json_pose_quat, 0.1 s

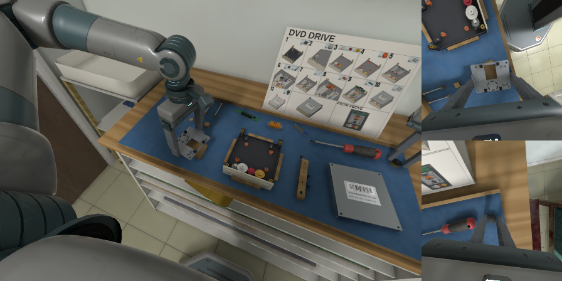R 642 -379 41, 0 0 -100, -35 -94 0, 28. L 440 240 70, 0 0 -100, -98 20 0, 103. Camera 126 30 511, 59 25 -77, 39 -92 0
{"right": {"position": [0.642, -0.379, 0.041], "rotation": [0.001, 0.984, -0.179, -0.001], "gripper": 0.028}, "left": {"position": [0.440, 0.240, 0.070], "rotation": [0.001, -0.633, 0.774, -0.001], "gripper": 0.103}}

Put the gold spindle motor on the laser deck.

{"right": {"position": [0.642, -0.380, 0.040], "rotation": [0.000, 0.984, -0.179, -0.001], "gripper": 0.000}, "left": {"position": [0.453, 0.188, 0.088], "rotation": [0.001, -0.785, 0.619, -0.001], "gripper": 0.093}}
